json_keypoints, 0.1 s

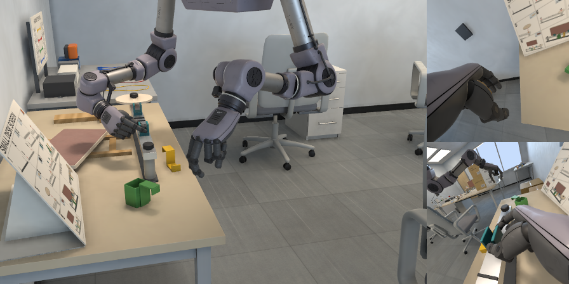R 223 -168 863, -69 48 -53, 56 83 2, 12, tips 22 27 123, 22 65 125, 5 45 63, -12 43 56, -28 40 51. L 390 329 930, 0 0 -100, -100 0 0, 47, tips 15 -16 125, 23 -77 126, 5 -78 126, -11 -40 66, -27 -38 59. Base. Camera 1047 1030 1336, -65 -68 -34, -72 70 -1
{"right": {"points": [306.5, -225.8, 926.7, 214.0, -181.3, 862.5, 232.2, -154.5, 863.0], "thumb": [21.9, 27.2, 123.2], "index": [22.0, 64.7, 125.3], "middle": [5.0, 44.6, 62.6], "ring": [-11.8, 43.4, 55.9], "little": [-27.8, 40.2, 50.6]}, "left": {"points": [390.6, 329.3, 1050.5, 356.9, 329.5, 930.6, 423.5, 329.2, 930.3], "thumb": [15.1, -16.0, 124.5], "index": [23.2, -77.3, 125.5], "middle": [5.0, -77.8, 125.6], "ring": [-11.3, -40.4, 65.7], "little": [-27.0, -37.6, 59.2]}, "base": [0.0, 0.0, 0.000]}

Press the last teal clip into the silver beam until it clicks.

{"right": {"points": [303.9, -225.8, 920.3, 215.3, -176.4, 855.5, 226.5, -159.8, 855.9], "thumb": [17.4, 47.2, 117.2], "index": [20.0, 41.7, 116.3], "middle": [5.0, 44.6, 62.5], "ring": [-11.7, 43.5, 56.0]}, "left": {"points": [390.5, 330.1, 1051.3, 356.9, 330.4, 931.4, 423.3, 330.1, 931.2], "thumb": [15.0, -16.1, 124.5], "index": [23.3, -77.8, 125.5], "middle": [5.0, -78.6, 125.6], "ring": [-11.5, -40.4, 65.8], "little": [-27.1, -37.7, 59.1]}}
